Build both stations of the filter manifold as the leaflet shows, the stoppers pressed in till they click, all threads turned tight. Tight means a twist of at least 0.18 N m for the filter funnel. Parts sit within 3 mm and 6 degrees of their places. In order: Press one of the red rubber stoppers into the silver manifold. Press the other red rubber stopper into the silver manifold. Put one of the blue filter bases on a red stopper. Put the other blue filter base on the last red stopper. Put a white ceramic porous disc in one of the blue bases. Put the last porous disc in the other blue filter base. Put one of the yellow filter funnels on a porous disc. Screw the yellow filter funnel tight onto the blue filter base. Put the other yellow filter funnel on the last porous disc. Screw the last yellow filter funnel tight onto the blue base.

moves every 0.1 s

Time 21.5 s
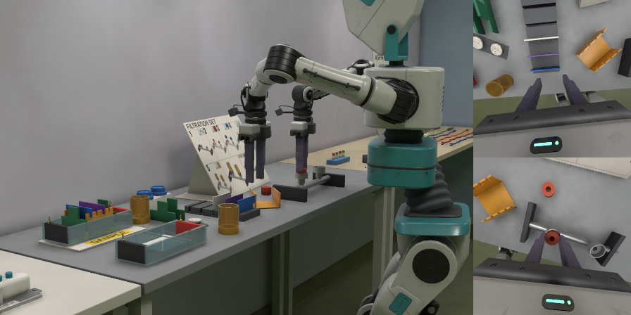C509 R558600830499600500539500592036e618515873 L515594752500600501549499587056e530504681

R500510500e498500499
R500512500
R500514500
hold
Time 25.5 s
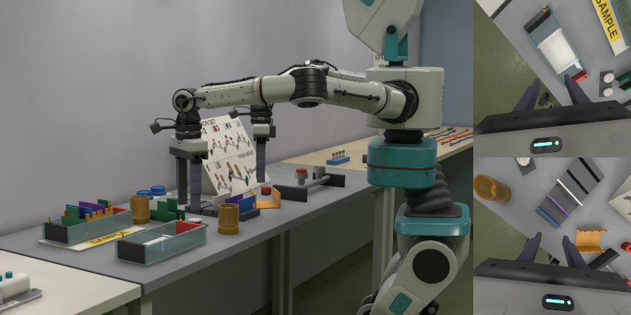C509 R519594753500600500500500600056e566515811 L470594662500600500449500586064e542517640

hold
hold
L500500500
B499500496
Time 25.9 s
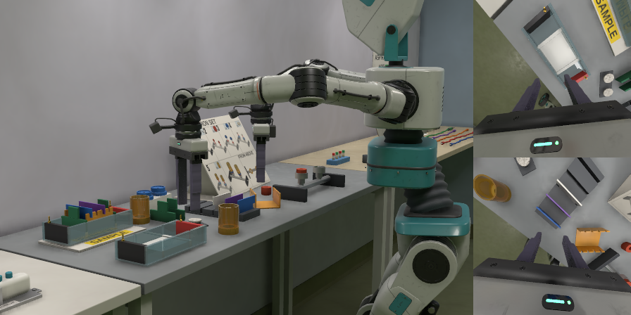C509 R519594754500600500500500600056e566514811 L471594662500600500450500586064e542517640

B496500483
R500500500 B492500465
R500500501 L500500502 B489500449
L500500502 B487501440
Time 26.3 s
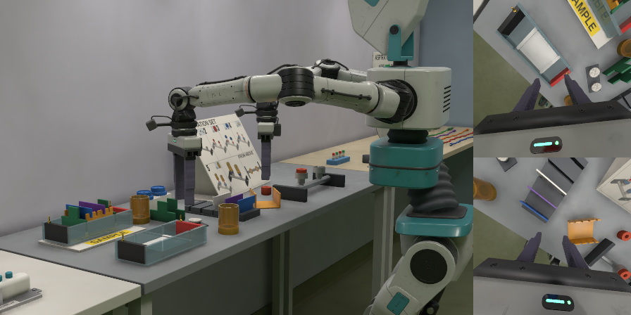C509 R525594766500600500512500599056e576514816 L466594681500600500461500592064e535517648

R500500501 L500500502 B486501437
B486501440
R501500500 B488501449
L500500499 B492500463
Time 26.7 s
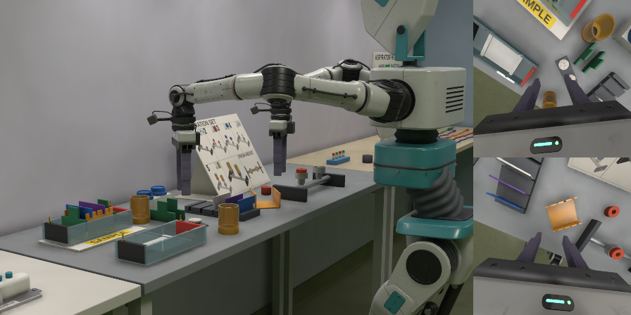C509 R537594782500600500529500596056e596514824 L464594708500600500477500597064e526517666

R499500499 B496500481
L499501498 B504500491
R499500498500500500500 B517500485
R499501501 L499501501 B533499470
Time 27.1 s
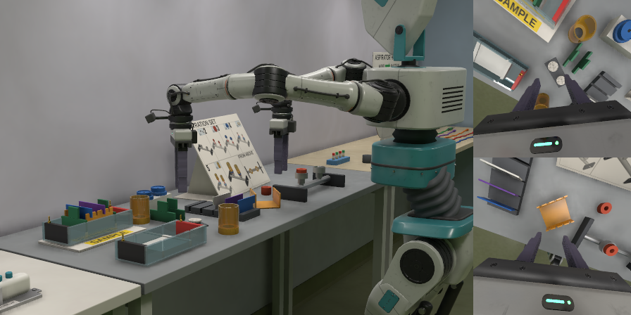C509 R536593789499600500533500594056e599514827 L460594719500600500482500598064e521517672

B546498456
B553498448
L500500501 B554497446
B550497450
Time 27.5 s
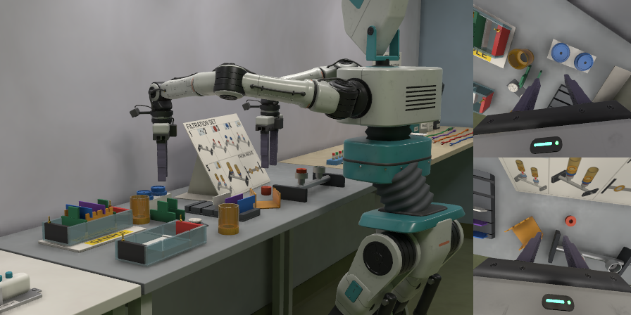C509 R528594821500600500548500588056e597514847 L442594764500600500497500600064e497517706

B541498459
B528499472
B512500487
R501499497 L500499496
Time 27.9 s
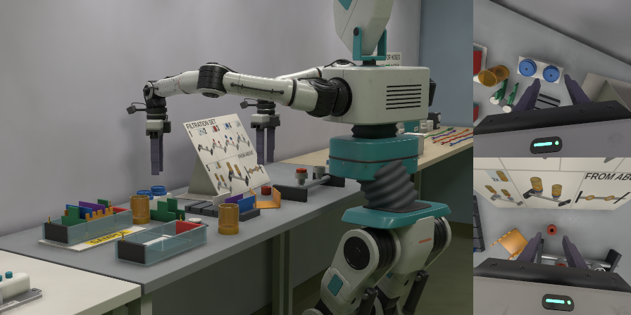C509 R526594836500600500554500584056e597515859 L436594785500600499505501600064e484517728

hold
hold
hold
L500500501
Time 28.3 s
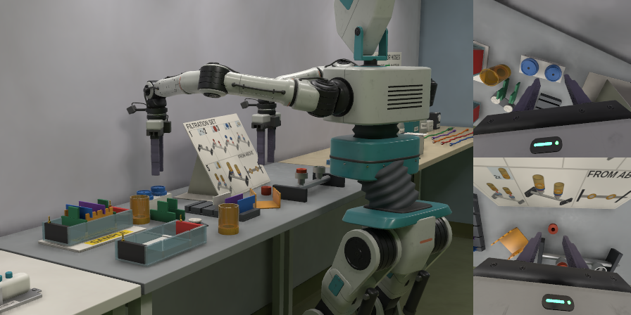C509 R527594834500600500554500584056e597514858 L436594783500600500504500600064e485517726

R500499500
hold
hold
hold
R500508500
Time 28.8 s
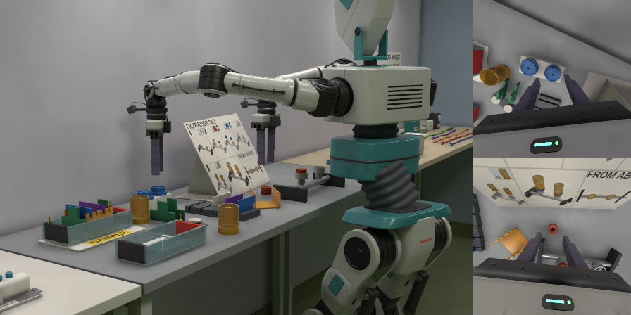C509 R527594834500600500554500584056e597514858 L436594783500600500504500600064e485517726

R501517501
R501529501
R501538502
R501539501
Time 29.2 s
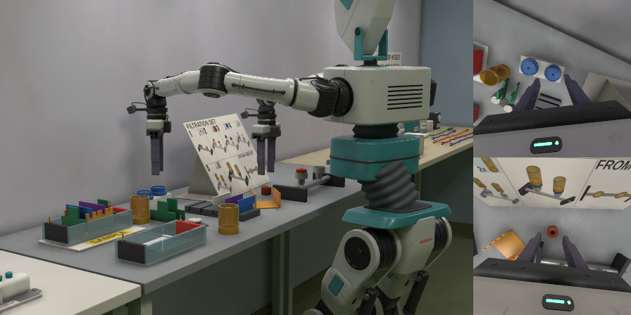C509 R527606835500600500554500584056e596521859 L436594783500600500504500600064e485517727

R501534501
R500525501
R500516501500500500460
R500507500500500500460
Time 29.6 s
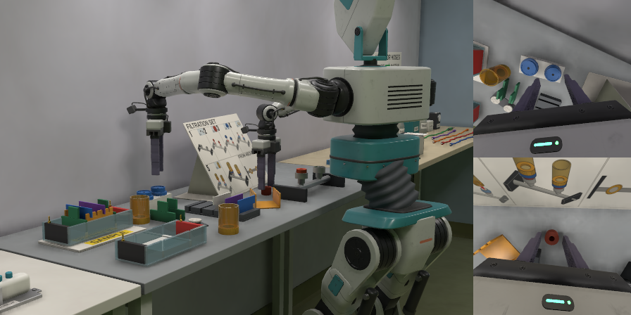C509 R527617835500600500554500584056e595527858 L436594783500600500504500600064e485517726

R500502500500500500460
hold
R500500500500500500463
hold
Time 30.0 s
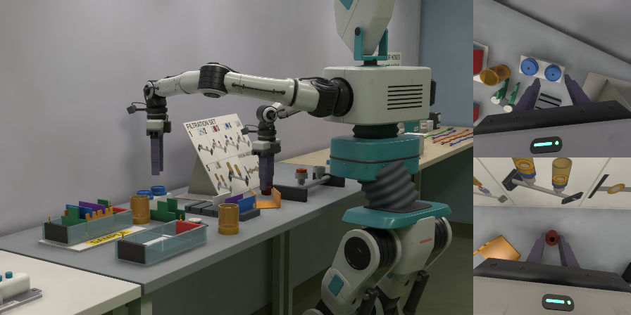C509 R527618835500600500554500584033e595528858 L436594783500600500504500600064e485517726

R500498500
R500493500
R500485500
R500472500
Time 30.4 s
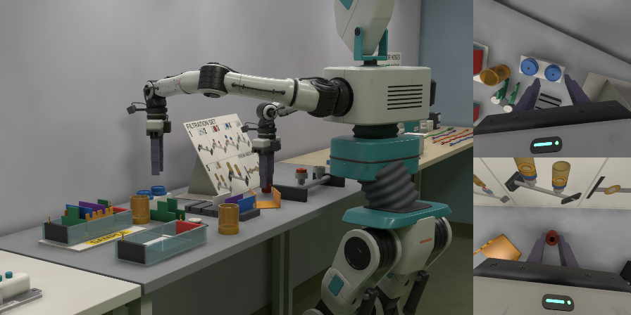C509 R527614835500600500554500584032e596526858 L436594783500600500504500600064e485517727

R501460500
R506455503
R513457506500501500500
R527466513500503500500e526475519
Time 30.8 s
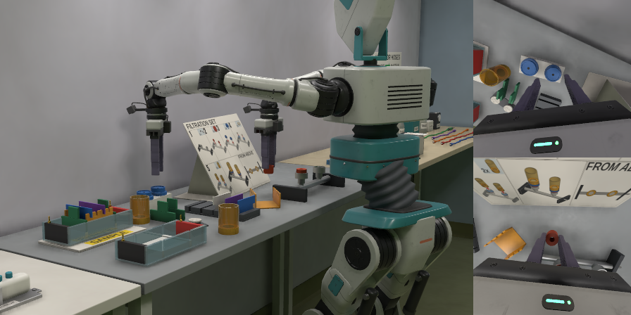C509 R529598836499600500554500584032e600516862 L436594783500600500504500600064e485517727

R541476520500505499500e538477526
R550487525499505499500e545484529
R554496526499505499500
R555500526500506499500
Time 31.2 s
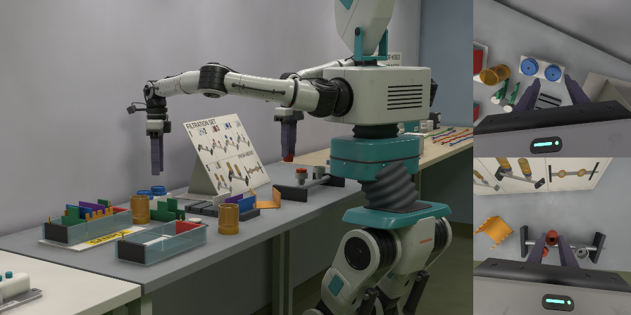C509 R547589845499600500560501580032e620508874 L436594783500600500504500600064e485517727

R554500526500506499500
R550500524500505499500
R545501521500505498500e544498510
R532501516500504498500e531498505
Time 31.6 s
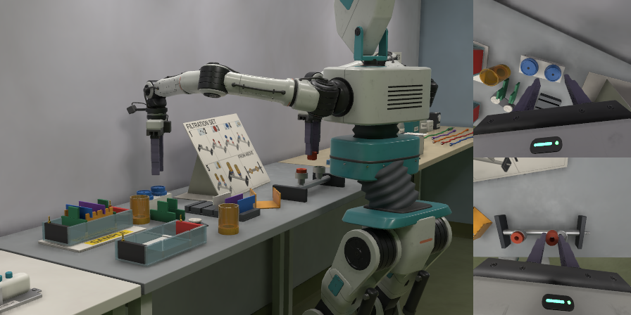C509 R572589857499600500567500574032e642507881 L436594783500600500504500600064e485517727

R519500510e520500503
R509500505
hold
hold
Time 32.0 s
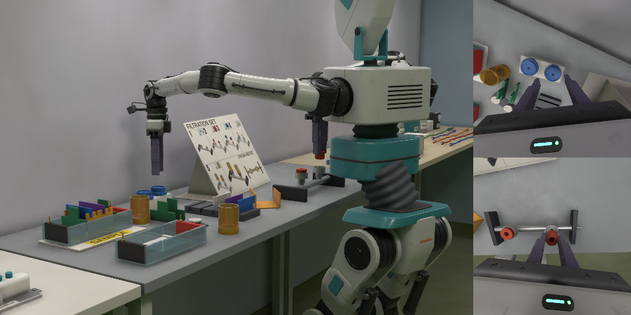C509 R577589859500600500568500573032e647507882 L436594783500600500504500600064e485517726

hold
R499508500
R499516499500500501500
R499522499
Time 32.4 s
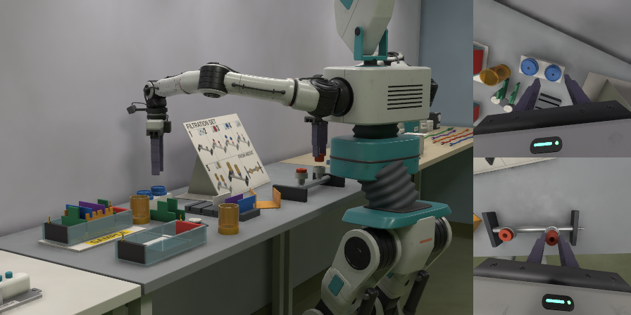C509 R577592859500600500568500573032e647509882 L436594783500600500504500600064e485517726

R500524500
R500521500
R500515500
R499511500
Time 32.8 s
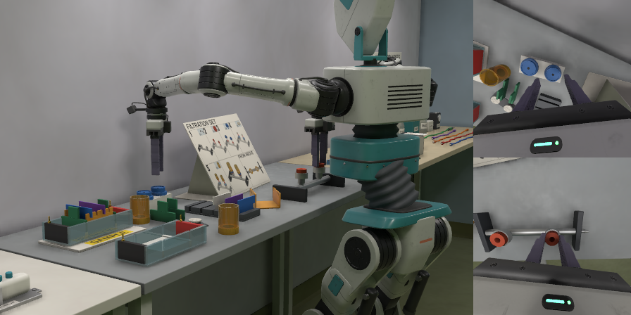C509 R577600859500600500568500573034e646513883 L436594783500600500504500600064e485517727

R499512500
R499513500
hold
hold
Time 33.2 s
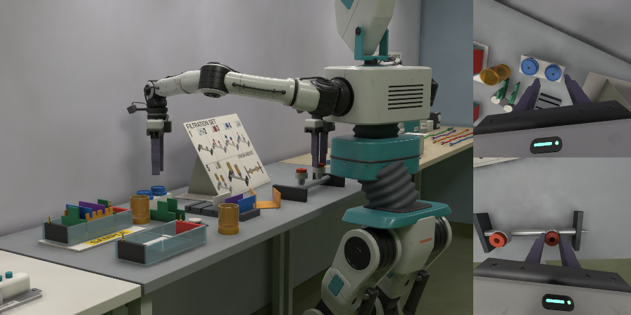C509 R577601859500600501568500573036e645513883 L437594783500600500504500600064e485517727

hold
R500506499
R500501499
R499499499e500496499
R499498499
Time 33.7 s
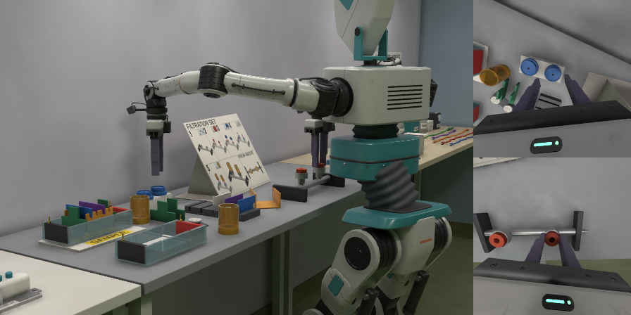C509 R577601859500600501568500573036e645513883 L436594783500600500504500600064e485517726

hold
hold
R499498499499500500520
hold
hold
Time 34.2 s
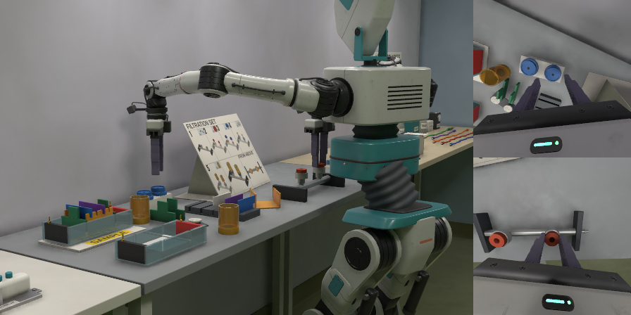C509 R577601859500600500568500573036e645512883 L436594783500600500504500600064e485517726

hold
R500498500
hold
hold
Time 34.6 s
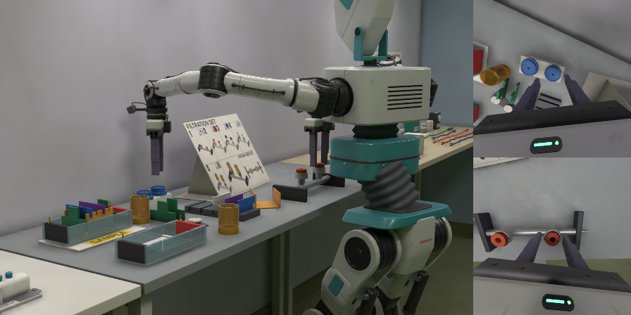C509 R577600859500600500568500573056e645512883 L436594783500600500504500600064e485517726

R500497500
R500493500
R501491500
R501491500
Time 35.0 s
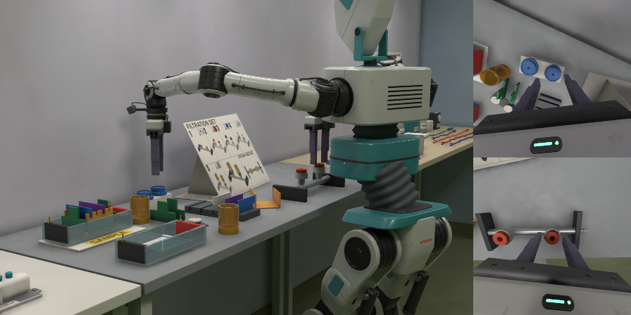C509 R577598859500600500568500573056e646511883 L436594783500600500504500600064e485517726

hold
hold
hold
L500508501
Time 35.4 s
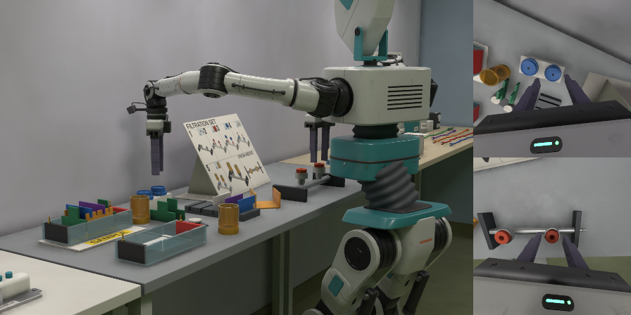C509 R577596859500600500568500573056e646510883 L436594783500600500504500600064e485517726

L501516501
L501525502
L500529502
L500524501
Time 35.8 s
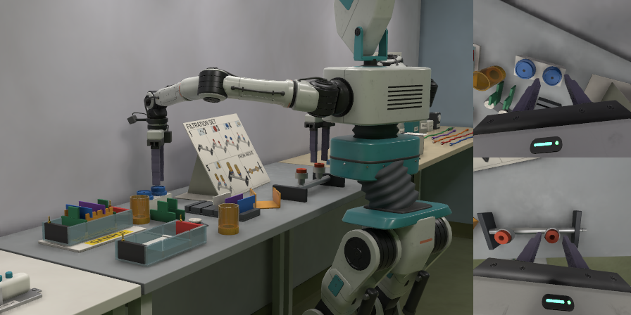C509 R577596859500600500568500573056e646511883 L437604784500600500504500600064e484521728

L500515500500500500460
L500507500500500500460
L500502501501500500460
hold
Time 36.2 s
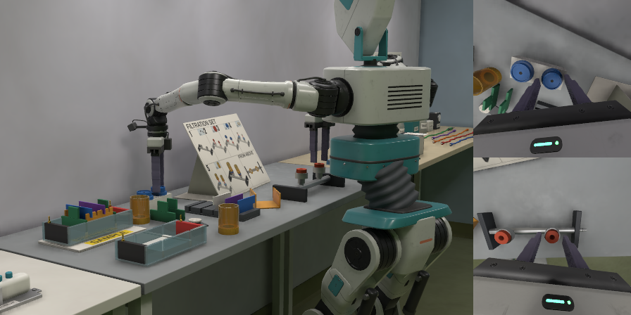C509 R577596859500600500568500573056e646511883 L437608784500600500504500600063e484522728

L500500500500500500460
L500500500500500500460
R500499501 L500498500500500500490
R503496503500501500500 L500491499500500500490
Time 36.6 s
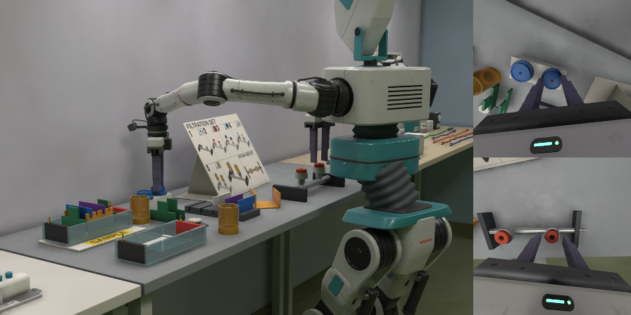C509 R577596859500600500568500573056e646510883 L437608784500600500504500600046e484522728

R509494508500502500500 L500481500500500500490e501489499
R520494518500505500500 L500466501
R530494528500507500500 L504454501499501500500
R537493534500509500500 L514451504499503500500
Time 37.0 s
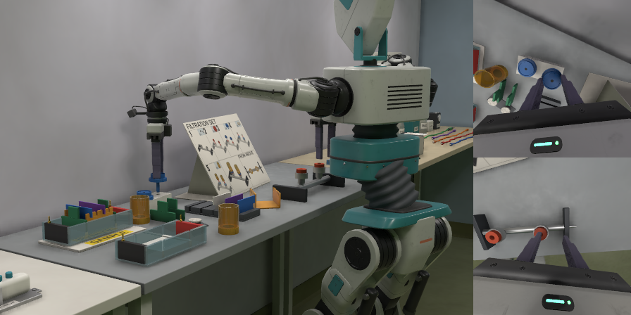C509 R585594867499600500573501568056e657511883 L437594784500600500505500600046e485517727

R541493538500510499500e548502495 L526455509500506500500
R543493540500510499500e547504492 L543467515500510500500
R542493540501510499500e544508491 L556479520500513500500
R539494536501509500500e536508490 L562486522499515499500
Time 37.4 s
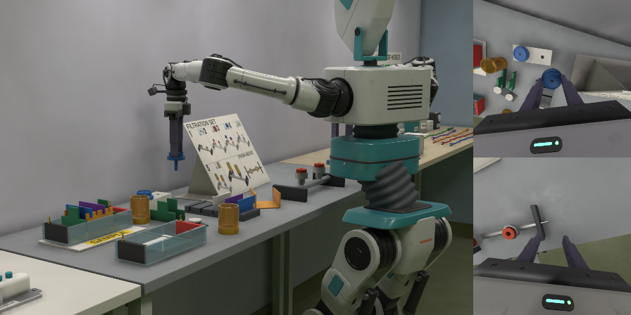C509 R603590884500600500583500556056e678513880 L455579790499600500519500598046e486511722

R533494531500507500500e529506490 L564489522500515499500
R524496523500505499500 L564491523500515499500e502490508
R515498514501504499500 L564491523500515498500e502487515
R507499507501502499500 L564490524500515498500e503485521
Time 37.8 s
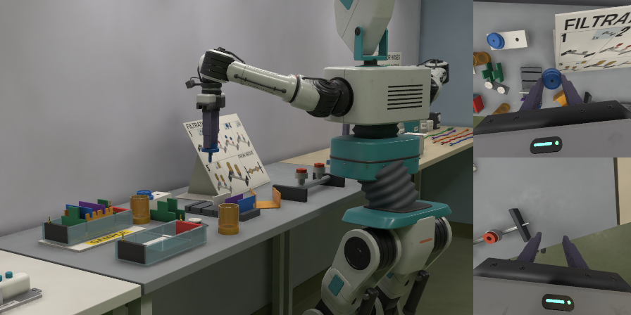C509 R614589894499600500587501550056e688515877 L479575799499600500538501592046e487506725

L564491524500515499500e504485526
L563493526500515499500e506486533
L562496529500515499500e508486540
L560500534500516499500e511488547
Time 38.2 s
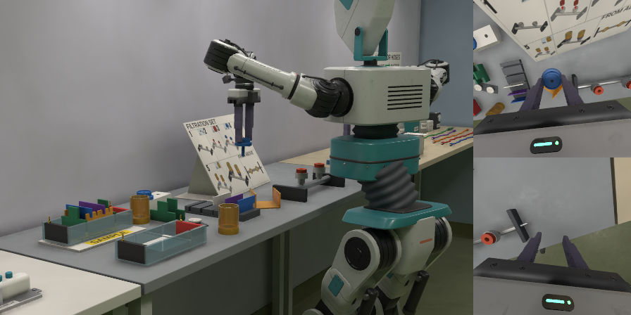C509 R615589895500600500587500549056e688515877 L507571810499600500558501581046e490499740

L558504537500516499500e515491552
L555507540501515499500e519496554
L554509541501515499500e523500555
L554510542501515499500e528503555
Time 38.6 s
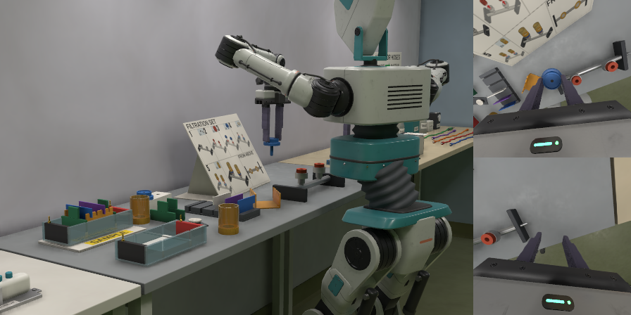C509 R615589895500600500587500549056e688515877 L534573828499600499578501563046e499496764

L554510543501515499500e532505553
L554509543501515499500e537508551
L553509542501515499500e541511548
L550509540501514499500e542513542
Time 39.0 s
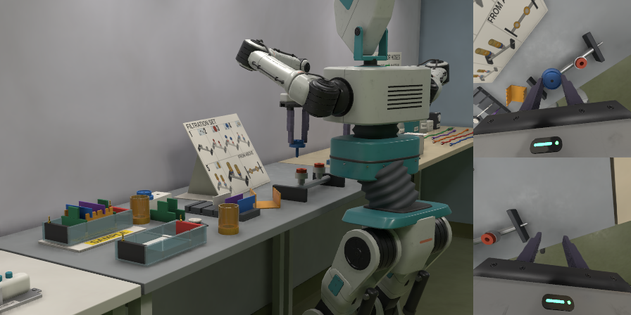C509 R615589895500600500587500549056e688515877 L555577844499600499589501546046e515499787

L545508537501513499500e542513535
L533506528501509500500
L520504518501506500500
L508501509
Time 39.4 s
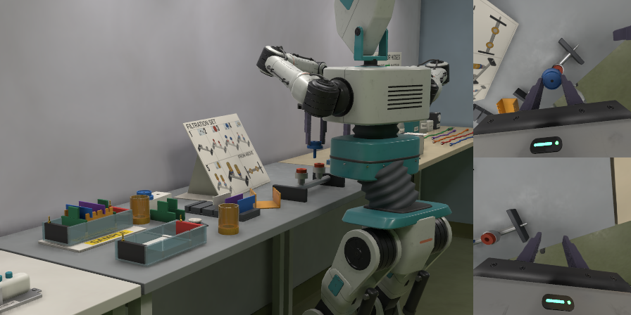C509 R615589895500600500587500549056e688515877 L573580858499600499595501530046e530504798

hold
L500500501
hold
L501501500
L505504501
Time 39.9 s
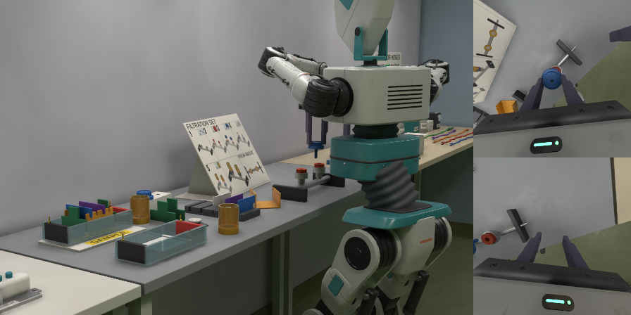C509 R615588895500600500587500549056e688515877 L574580859500600500596500529046e531505798

L510508502501500500500
R500500500 L508514502
L504520501
L502523500
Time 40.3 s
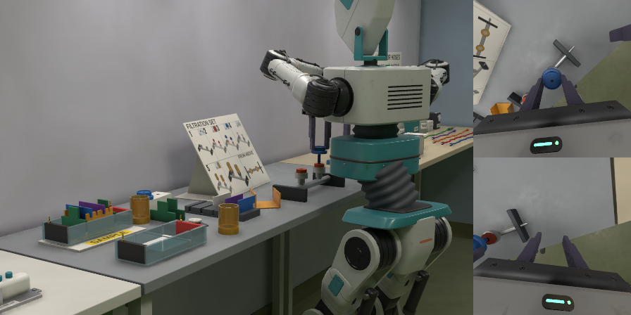C509 R615588895500600500587500549056e688515877 L577586860500600500596500530046e532508800

L501523500
L500519500
L500513500500500500518
L500507500
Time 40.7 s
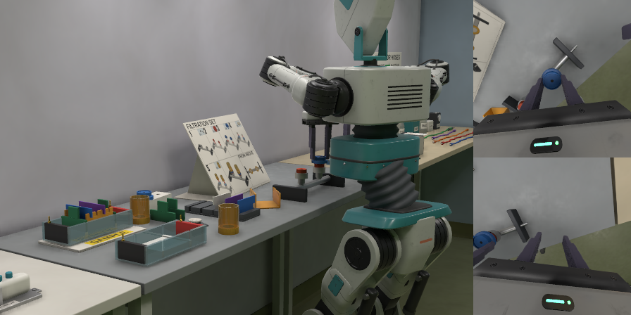C509 R615588895500600500587500549056e688515877 L577594859500600500596500529046e532512801

hold
hold
L500498500e501497500
L500492500e502492499
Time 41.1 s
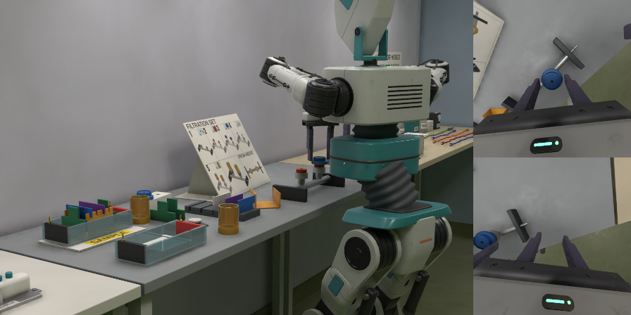C509 R615588895500600500587500549056e688515877 L577595859500600500596500529064e532512801

L498485499
L488479493500499500500
L476477485500497500500
L462487475500495500500
